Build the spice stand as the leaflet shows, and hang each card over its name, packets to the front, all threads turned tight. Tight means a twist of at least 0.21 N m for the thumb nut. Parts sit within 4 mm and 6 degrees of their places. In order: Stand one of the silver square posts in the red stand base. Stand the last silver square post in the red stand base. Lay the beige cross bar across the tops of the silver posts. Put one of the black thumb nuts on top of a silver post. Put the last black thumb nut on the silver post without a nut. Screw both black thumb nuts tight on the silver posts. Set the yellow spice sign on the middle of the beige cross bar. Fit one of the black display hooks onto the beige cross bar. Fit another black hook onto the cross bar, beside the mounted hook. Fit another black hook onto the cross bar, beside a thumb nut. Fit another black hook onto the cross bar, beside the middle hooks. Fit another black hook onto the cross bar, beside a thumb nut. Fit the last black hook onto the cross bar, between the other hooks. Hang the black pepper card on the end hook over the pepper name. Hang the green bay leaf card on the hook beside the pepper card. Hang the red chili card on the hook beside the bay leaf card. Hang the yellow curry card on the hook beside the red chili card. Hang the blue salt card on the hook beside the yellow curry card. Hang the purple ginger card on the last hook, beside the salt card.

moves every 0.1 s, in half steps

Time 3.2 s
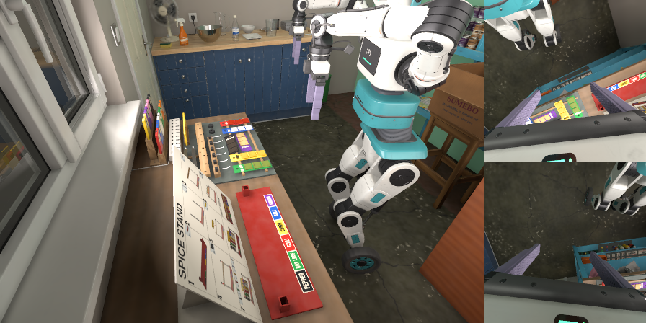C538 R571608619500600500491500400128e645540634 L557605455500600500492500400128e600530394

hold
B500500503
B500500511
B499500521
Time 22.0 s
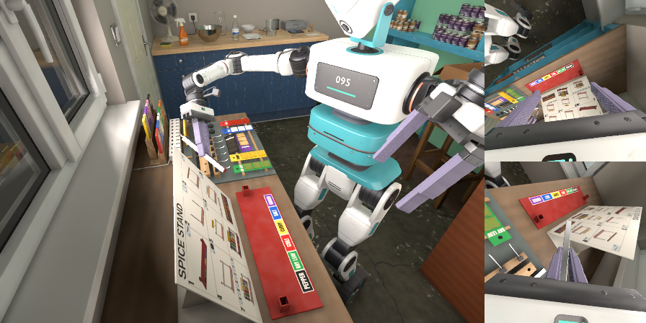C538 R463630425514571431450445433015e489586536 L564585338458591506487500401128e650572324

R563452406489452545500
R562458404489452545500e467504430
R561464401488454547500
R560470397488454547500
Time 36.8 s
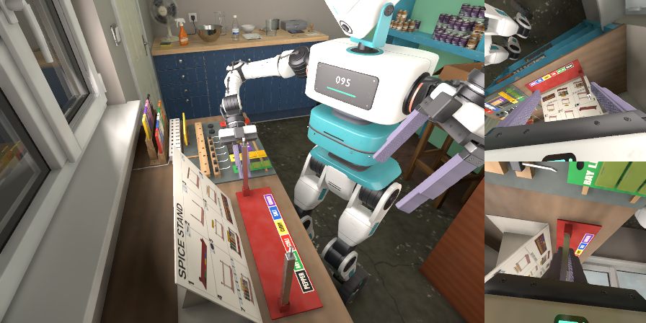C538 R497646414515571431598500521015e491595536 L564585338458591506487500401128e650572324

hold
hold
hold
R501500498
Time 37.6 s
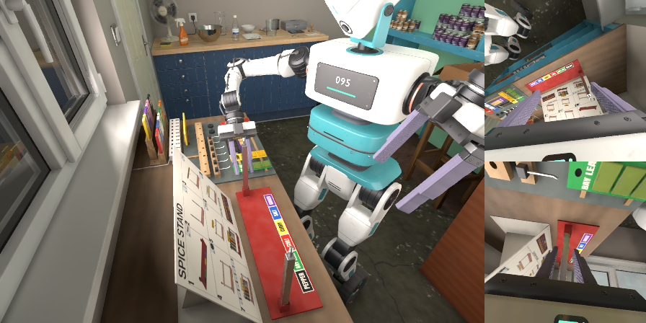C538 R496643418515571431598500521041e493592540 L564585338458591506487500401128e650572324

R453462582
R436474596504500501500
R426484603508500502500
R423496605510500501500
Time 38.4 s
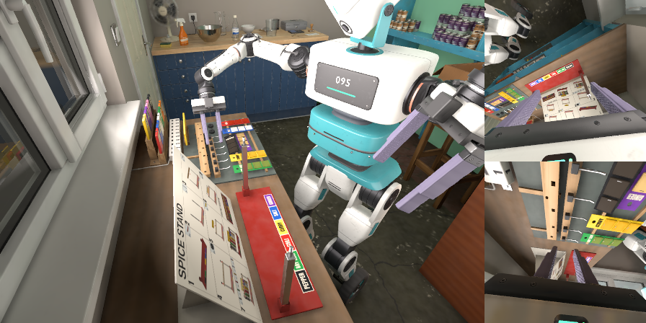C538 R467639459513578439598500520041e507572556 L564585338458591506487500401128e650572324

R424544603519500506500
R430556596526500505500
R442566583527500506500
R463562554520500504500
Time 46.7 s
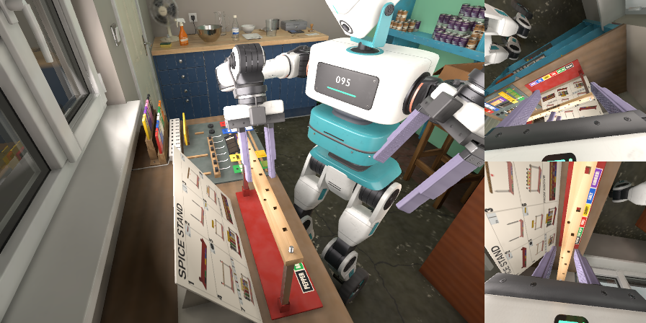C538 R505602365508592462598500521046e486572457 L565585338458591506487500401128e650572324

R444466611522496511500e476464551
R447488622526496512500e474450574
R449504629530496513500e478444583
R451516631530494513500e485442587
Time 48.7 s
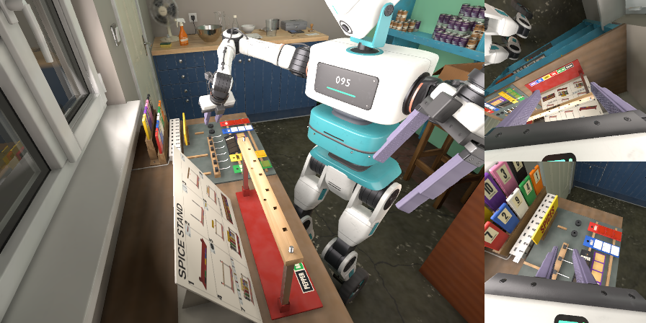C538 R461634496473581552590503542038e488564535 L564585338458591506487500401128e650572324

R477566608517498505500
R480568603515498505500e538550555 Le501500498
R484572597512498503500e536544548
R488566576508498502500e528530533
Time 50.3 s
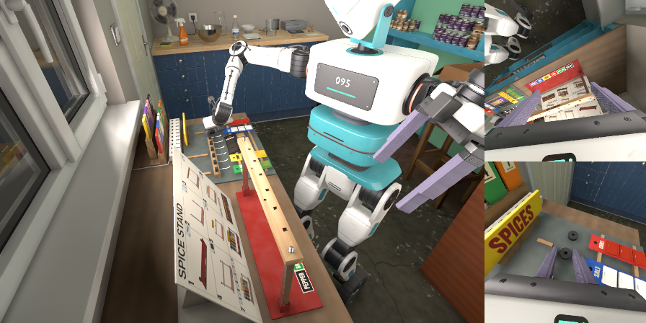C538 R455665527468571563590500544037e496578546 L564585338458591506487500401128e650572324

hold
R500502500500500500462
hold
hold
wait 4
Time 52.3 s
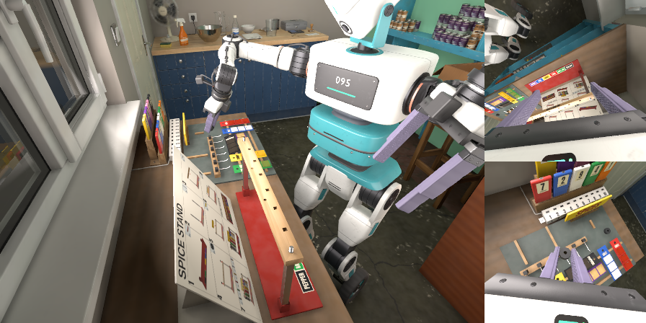C538 R461633478467590529543487590028e487568534 L564585338458591506487500401128e650572324

R524448378487456486500e475462445
R528450377487456488500
R528450377486456490500
R530452377488454492500
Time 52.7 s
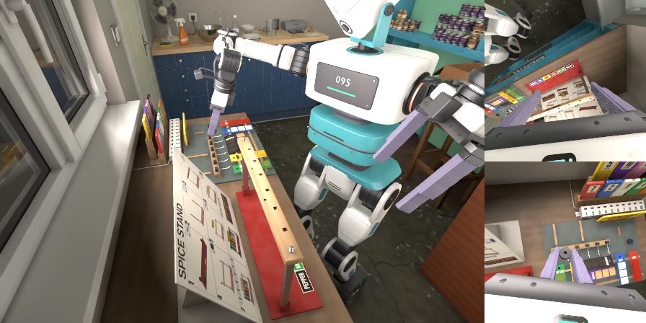C538 R467621451469595510510493599028e482560519 L564585338458591506487500401128e650572324

R532454378487454496500
R534456377486456498500e491474433
R535458375486456498500e496472430
R535458375485456500500
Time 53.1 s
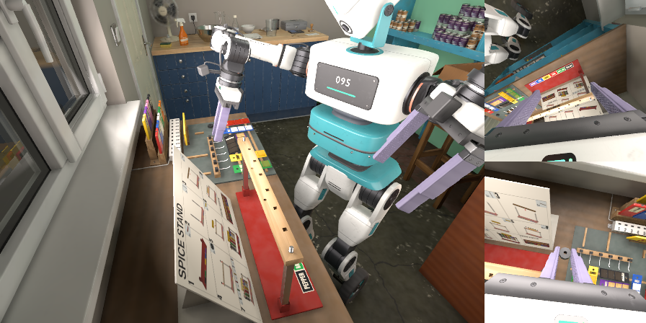C538 R474611424471595491475502597028e480554504 L564585338458591505487500401128e650572324

R537460375485458502500
R539462376486458504500
R541464376486458504500e508486425
R541466375486458506500e511488426
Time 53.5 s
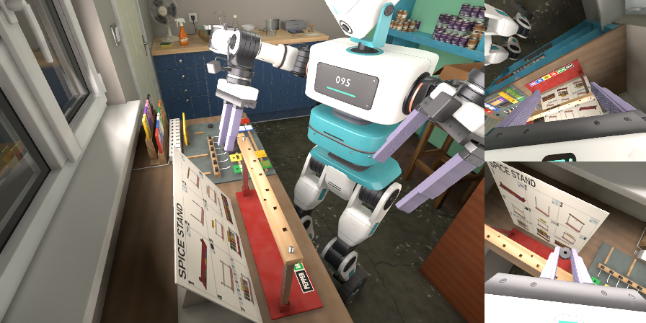C538 R483603397476593473446510583028e480551487 L564585338458591506487500401128e650572324

R543466375483460508500e515492427
R545470376483460509500e520496427
R545472376484462512500
R546474374483462514500
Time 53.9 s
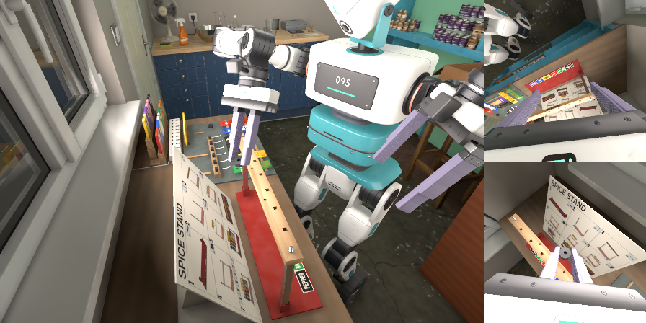C538 R494595366481587455420513559028e485550469 L564585338458591506487500401128e650572324

R548478374483464514500
R548482374481464515500e536506427
R549488375481466515500
R551494377482466518500
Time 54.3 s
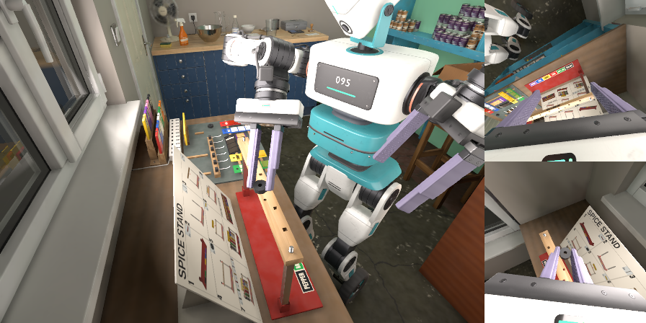C538 R506592339486579440406509534028e493552452 L564585338458591505487500401128e650572324

R552504380482468518500
R551524392483474516500
R545542411485480514500e543534446
R527550445491488510500e526528468
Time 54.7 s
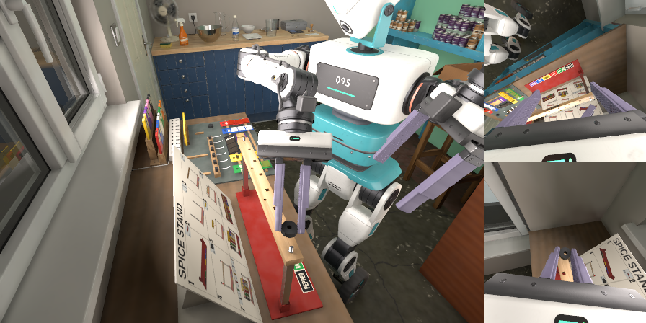C538 R517598317490571431401501515028e504558437 L564585338458591505487500401128e650572324

R509544478
R499528496
R498512501500500500500
hold
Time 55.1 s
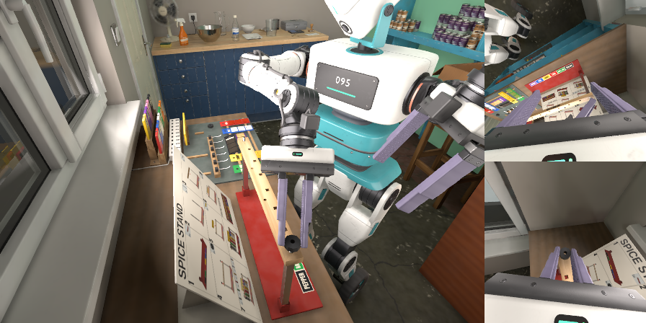C538 R517603316490570430401500515028e505561436 L564585338458591506487500401128e650572324

hold
R499500502
R499500504
R499502504
R499504502
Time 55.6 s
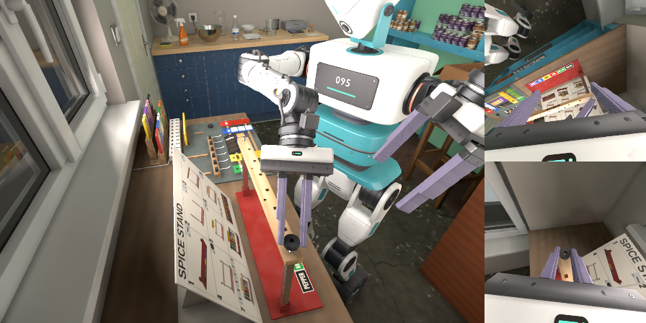C538 R517603316490570430401500515028e505561436 L564585338458591506487500401128e650572324

R500508500
R501512498
R502512501
R502512501
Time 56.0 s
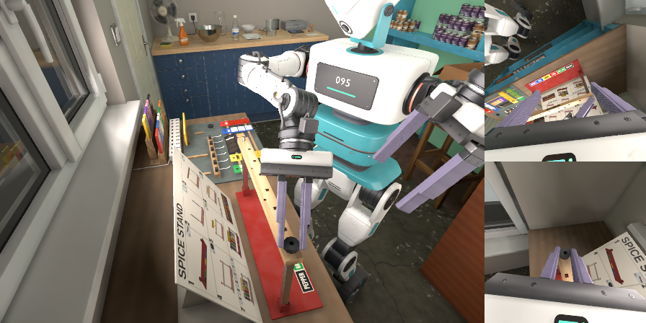C538 R517605316490570430401500515028e505562436 L564585338458591506487500401128e650572324

hold
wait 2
R500502500500500500510
hold
hold
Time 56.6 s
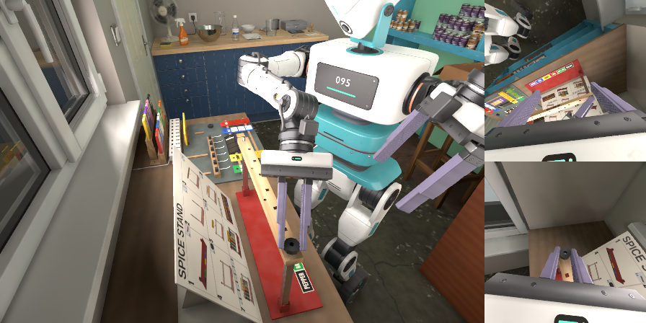C538 R517606316490570430401500515031e504563436 L564585338458591506487500401128e650572324

hold
hold
hold
R499484502
R498458506501502498500
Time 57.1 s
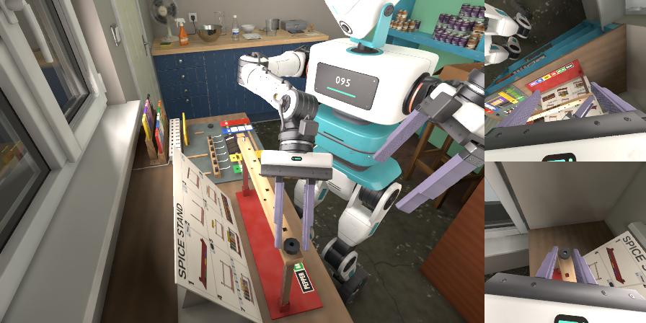C538 R517605316490570430401500515038e504562436 L564585338458591506487500401128e650572324

R493442523501512488500
R490440549504526474500
R482446576504538464500e462462549
R475454599506544458500e451462567
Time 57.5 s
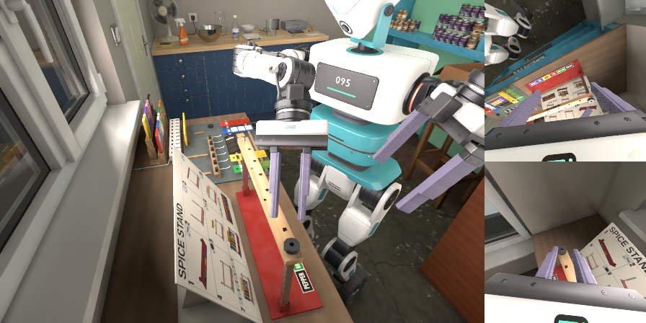C538 R515592326490573433407516532038e500555443 L564585338458591506487500401128e650572324

R470464616507548456500
R467478626507552456500
R464490629509552457500
R461498630508550459500
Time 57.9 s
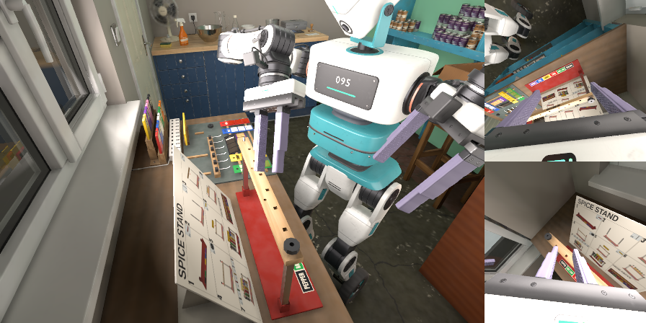C538 R508586352490579439434541563038e488552461 L564585338458591506487500401128e650572324

R461506630509548463500e459502603
R463512631508548465500e467502605
R463514631508550465500e475508605
R463518631510550465500e481516607
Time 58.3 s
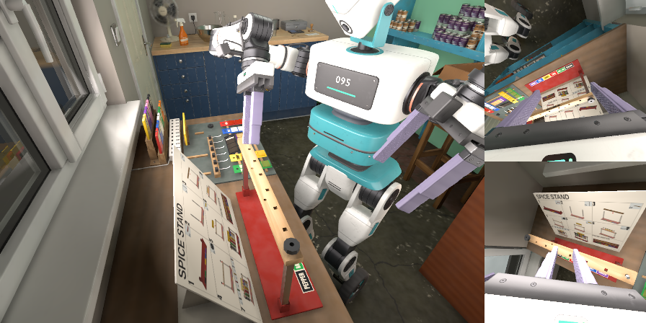C538 R499588381491584446474550582038e480553484 L564585338458591506487500401128e650572324

R462522629510550467500e489518607
R462526629509550469500e499518610
R462528629509550471500
R462530629509550471500
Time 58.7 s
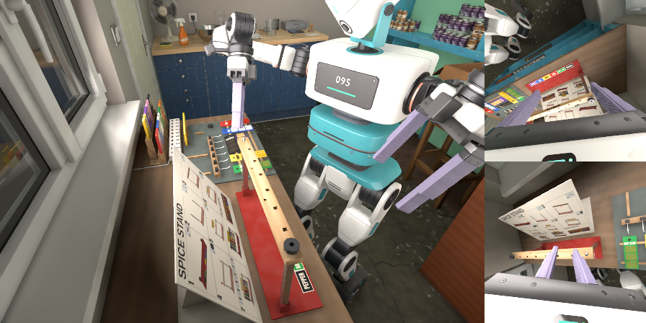C538 R492592405492588453512548587038e479558509 L564585338458591506487500401128e650572324

R463532627510550472500
R463534627510552474500
R463538627509552476500
R463540627509552476500
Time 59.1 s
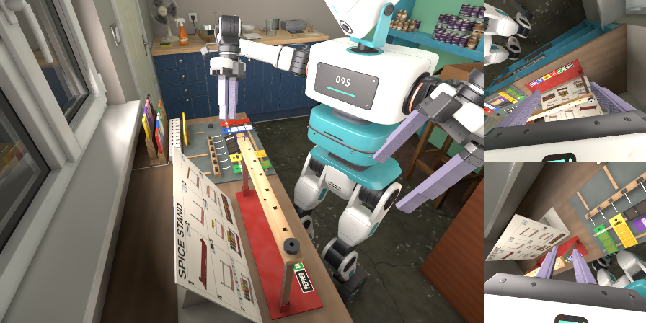C538 R484599432493591460553537576038e487565532 L564585338458591506487500401128e650572324

R463542625509554476500
R464542623511554478500
R466544621510554480500
R464546621510554482500
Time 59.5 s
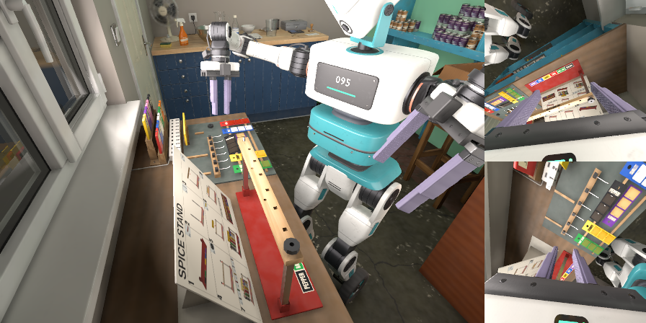C538 R476608459495595468584521550038e500572551 L564585338458591506487500401128e650572324

R464550621511556483500
R465550619511556483500e557516546
R465552617511558484500e556518537 Le497504497
R465556617510560486500e552514528
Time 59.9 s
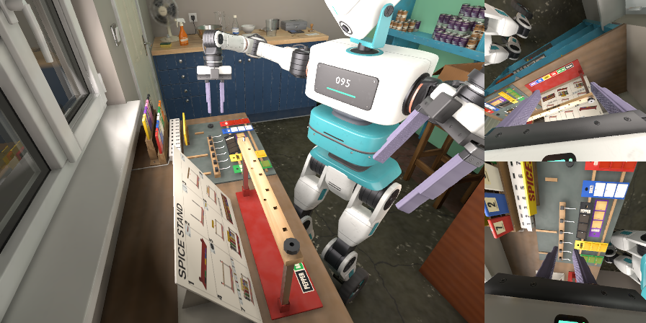C538 R468620489497597477600505506038e514576561 L564585338458591506487500401128e650572324

R464560615510560486500
R467564611512562487500
R468568609514564489500
R468572607513566491500
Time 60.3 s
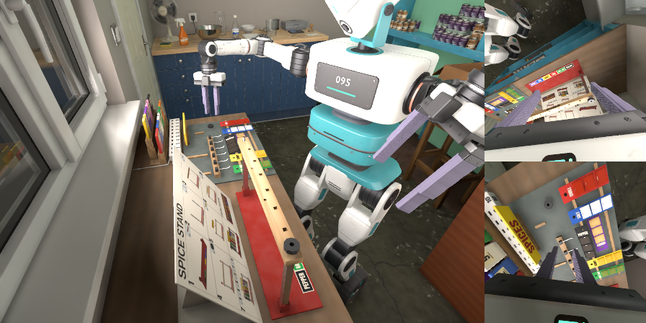C538 R460634514498599487591496459038e522576566 L564585338458591506487500401128e650572324

R472574602512566493500e515498505
R474578595512566493500e504502499
R478574581512560495500e498500499
R481564563511552497500e493498496
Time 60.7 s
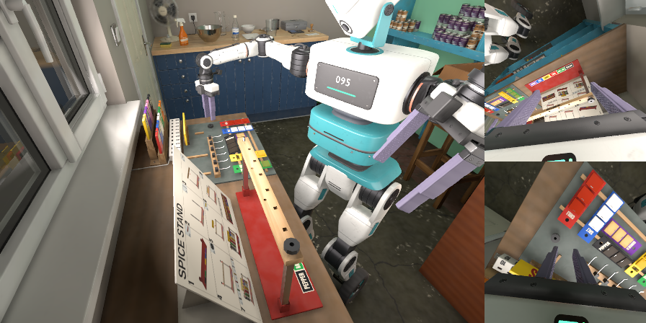C538 R455651534500600496561497421038e524576566 L564585338458591506487500401128e650572324

R487554544509538498500
R493546525504520499500
R497532510502508501500
R499514502
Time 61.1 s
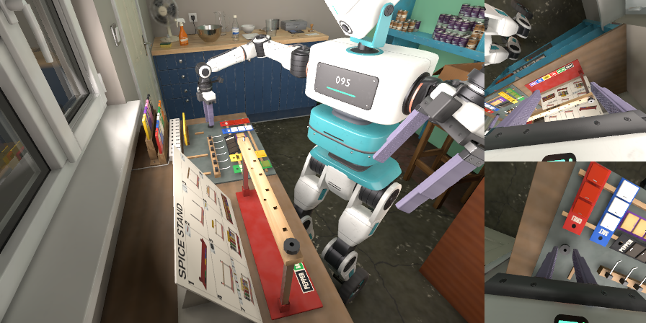C538 R453661541501600500545499411038e521575565 L564585338458591506487500401128e650572324

R500502500
hold
hold
R500512500
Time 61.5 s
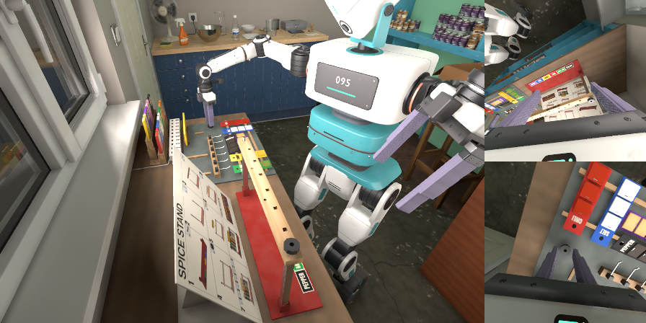C538 R453661541500600500545500411038e521575565 L564585338458591506487500401128e650572324

R500522500
R500524500
R498520499
hold
